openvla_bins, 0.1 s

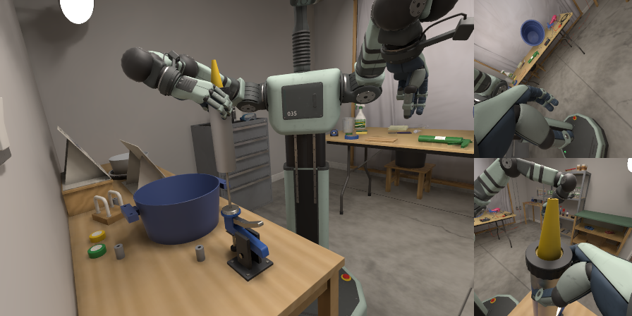R -43 -119 580, 52 50 70, 78 7 -63, 46, tips 13 9 104, 18 67 105, 3 68 106, -10 64 102. L 351 -94 474, 9 96 25, -72 24 -65, 46, tips 13 -10 104, 20 -69 105, 5 -68 105, -8 -34 56. Base. Camera 433, -10 -97 -24

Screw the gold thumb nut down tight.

129 142 132 129 121 126 99 128 128 128 128 128 128 128 128 128 128 128 128 128 128 128 128 128 128 147 128 128 128 128 128 128 128 128 128 128 128 128 128 128 128
